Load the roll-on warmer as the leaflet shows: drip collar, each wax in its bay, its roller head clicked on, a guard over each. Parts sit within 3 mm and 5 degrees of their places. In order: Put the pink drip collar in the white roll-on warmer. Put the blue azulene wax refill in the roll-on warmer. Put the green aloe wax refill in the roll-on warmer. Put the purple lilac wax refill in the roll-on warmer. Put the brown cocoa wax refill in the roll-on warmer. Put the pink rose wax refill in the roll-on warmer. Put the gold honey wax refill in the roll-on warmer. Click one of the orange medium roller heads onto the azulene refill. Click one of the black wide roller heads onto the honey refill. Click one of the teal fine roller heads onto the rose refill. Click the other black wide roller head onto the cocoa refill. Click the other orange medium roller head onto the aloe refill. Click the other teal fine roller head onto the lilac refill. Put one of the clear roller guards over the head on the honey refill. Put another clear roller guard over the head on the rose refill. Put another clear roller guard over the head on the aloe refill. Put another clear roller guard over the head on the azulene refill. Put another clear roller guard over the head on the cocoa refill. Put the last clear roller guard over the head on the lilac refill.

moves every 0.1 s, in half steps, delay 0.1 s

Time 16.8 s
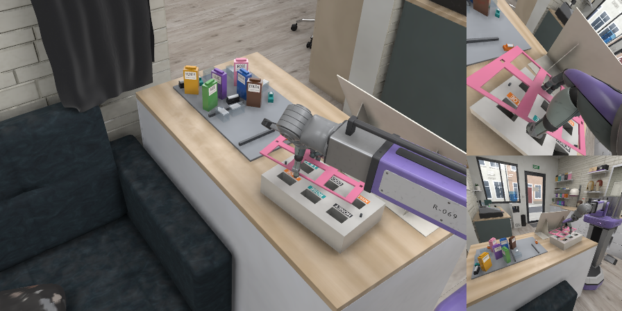C541 R554712492500600498567501574073t516497623i524585623m506586623r492528564l483531556e558662456

R513534457500522498500
R507538479498510498500
R502526494
R502510498498500500500
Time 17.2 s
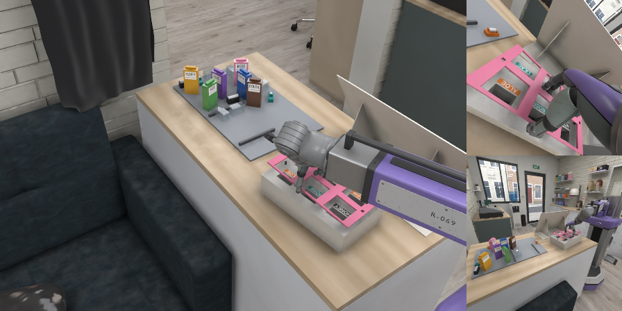C541 R556719485501600498577500564073t516497623i524585623m506586623r492528564l483531556e557668450

hold
hold
hold
hold
